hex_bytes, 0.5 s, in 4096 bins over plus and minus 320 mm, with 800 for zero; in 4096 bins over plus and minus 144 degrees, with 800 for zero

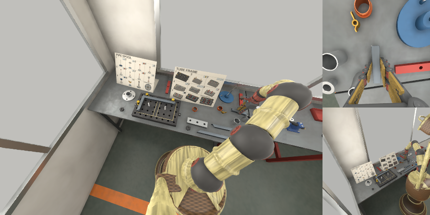R 704 866 445, 0 100 -1, 38 1 92, 25. Base. Camera 892, 0 87 49, 100 0 0

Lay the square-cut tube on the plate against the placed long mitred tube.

80680076B8028007F5E76800800800
